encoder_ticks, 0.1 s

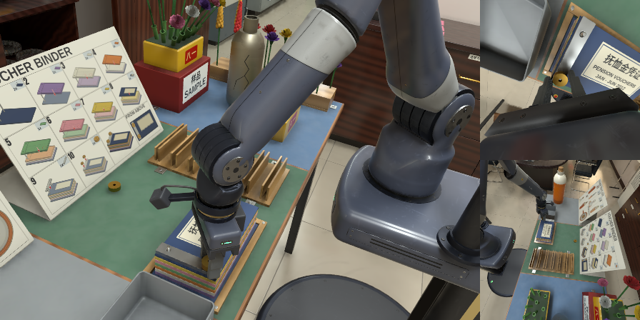R joints -53 47 91 0 42 -169, 330 360 81, 1 0 -100, 68 -73 1, 34. Torso joints 509. Base. Camera 158 784 621, 26 -77 -58, -91 -40 11
1443,2583,3084,2043,2523,122,34,509,0,0,2048

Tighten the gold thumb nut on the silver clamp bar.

1442,2583,3083,2042,2524,121,34,509,0,0,2048
